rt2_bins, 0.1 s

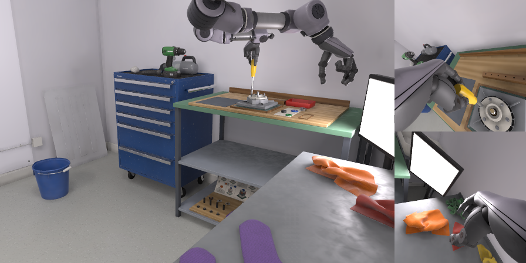R 380 -400 1120, 0 0 -100, 98 -18 0, 53, tips 15 13 124, 24 81 125, 5 81 126, -11 40 66, -27 38 59. L 399 450 1109, 5 1 -100, 5 -100 0, 21, tips 15 -25 124, 22 -61 125, 5 -61 124, -12 -43 55, -28 -40 51. Base. Camera -215 -1330 1243, 15 95 -29, 99 -15 1

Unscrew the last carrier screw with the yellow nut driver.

0 128 128 128 128 128 128 114 128 128 128 128 128 128 128 128 128 128 128 128 128 128 128 128 128 128 128 128 154 239 128 128 128 128 128 128 128 128 128 128 128 128 128 128 128 128 128 128
